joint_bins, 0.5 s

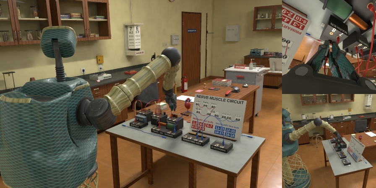R joints 126 28 24 89 -87 -25 59, 964 -298 205, 58 0 -82, 1 100 1, 11. Torso joints 679. Base. Camera -906 -936 817, 87 43 -24, 44 -90 -4

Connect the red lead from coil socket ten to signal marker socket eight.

115 117 121 119 107 141 158 0 128 128 128 128
